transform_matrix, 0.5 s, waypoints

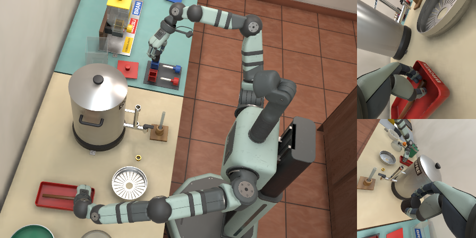R 501 -293 339, 0 0 -100, 58 81 0, 26, tips 13 19 105, 20 57 105, 6 59 105, -8 36 47. L 644 271 20, 22 2 -97, -14 99 -1, 21, tips 12 -23 104, 19 -56 105, 6 -56 105, -9 -34 53. Base. Camera 392 804 1612, -3 -54 -84, -97 -19 15
right matrix: -0.814 0.582 0.000 0.501 0.582 0.814 0.002 -0.293 0.001 0.002 -1.000 0.339; gripper: 0.026; thumb: 0.013 0.019 0.105; index: 0.020 0.057 0.105; middle: 0.006 0.059 0.105; ring: -0.008 0.036 0.047
left matrix: -0.965 -0.137 0.224 0.644 -0.136 0.990 0.023 0.271 -0.225 -0.008 -0.974 0.020; gripper: 0.021; thumb: 0.012 -0.023 0.104; index: 0.019 -0.056 0.105; middle: 0.006 -0.056 0.105; ring: -0.009 -0.034 0.053
base: 0.000 0.000 0.000

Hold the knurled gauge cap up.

right matrix: -0.813 0.582 0.000 0.501 0.582 0.813 0.003 -0.293 0.002 0.002 -1.000 0.339; gripper: 0.011; thumb: 0.013 0.033 0.102; index: 0.019 0.052 0.104; middle: 0.005 0.052 0.103
left matrix: -0.965 -0.137 0.224 0.644 -0.135 0.991 0.023 0.270 -0.225 -0.008 -0.974 0.047; ring: -0.009 -0.034 0.055
